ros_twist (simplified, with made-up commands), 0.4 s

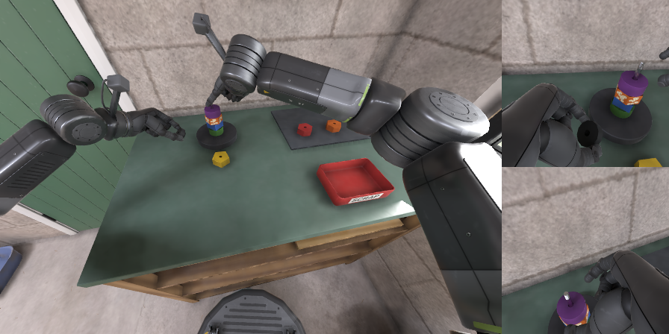R 646 123 170, 27 64 -72, 92 -39 0, 43, tips 15 7 125, 15 86 125, 6 43 74, -10 41 66, -21 39 60. L 563 237 97, 22 -63 -74, -94 -33 0, 18, tips 16 -24 124, 16 -69 125, 6 -45 63, -10 -43 56, -22 -42 51. Base. Head 2 39. Camera 160 5 404, 66 2 -75, 3 -100 0

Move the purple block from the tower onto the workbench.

right_twist: {linear: {x: 0.038, y: 0.025, z: -0.078}, angular: {x: 0.02, y: -0.01, z: -0.01}}
right_gripper: {position: 0.042}
right_thumb: {thumb_x: 0.000, thumb_y: 0.000, thumb_z: 0.000}
right_index: {index_x: 0.000, index_y: -0.003, index_z: 0.000}
right_middle: {middle_x: 0.000, middle_y: 0.000, middle_z: 0.000}
right_ring: {ring_x: 0.000, ring_y: 0.000, ring_z: 0.000}
right_little: {little_x: 0.000, little_y: 0.000, little_z: 0.000}
left_twist: {linear: {x: 0.000, y: 0.000, z: 0.000}, angular: {x: 0.00, y: 0.00, z: 0.00}}
left_gripper: {position: 0.003}
left_thumb: {thumb_x: 0.000, thumb_y: 0.000, thumb_z: 0.000}
left_index: {index_x: 0.000, index_y: 0.000, index_z: 0.000}
left_middle: {middle_x: 0.000, middle_y: 0.000, middle_z: 0.000}
left_ring: {ring_x: 0.000, ring_y: 0.000, ring_z: 0.000}
left_little: {little_x: 0.000, little_y: 0.000, little_z: 0.000}
cmd_vel: {linear: {x: 0.000, y: 0.000}, angular: {z: 0.000}}
head: {pan: 0.00, tilt: 0.00}
